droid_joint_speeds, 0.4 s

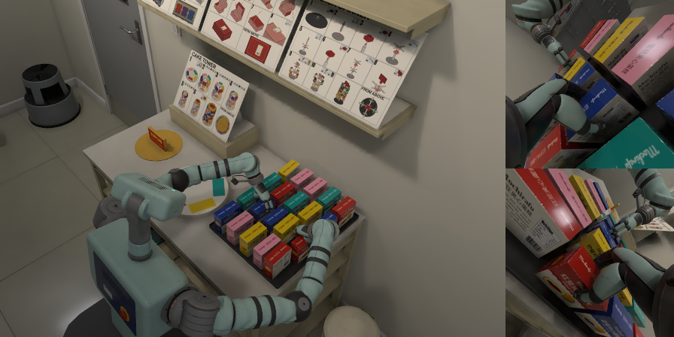R joints 67 42 -38 67 116 -87 -43, 628 -160 81, 21 0 -98, 0 100 0, 39, tips 13 13 104, 17 65 105, 3 65 105. L joints 80 29 -48 48 124 -91 -36, 627 70 83, 0 0 -100, 0 100 0, 40, tips 13 -14 105, 18 -66 105, 3 -66 105. Torso joints 202. Base. Camera -208 -742 1417, 50 52 -69, 73 -69 1

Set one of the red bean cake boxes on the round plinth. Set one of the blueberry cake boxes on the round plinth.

[0.00, 0.00, 0.00, 0.00, 0.00, 0.00, 0.00, 0.69, -0.002, -0.029, 0.010, 0.001, 0.019, 0.006, 0.000, 0.010, 0.004, 0.23, 0.12, 0.06, 0.11, 0.19, -0.27, 0.31, 0.68, -0.004, 0.027, 0.007, 0.001, -0.018, 0.004, 0.000, -0.008, 0.002, 0.000, 0.000, 0.000, 0.000]
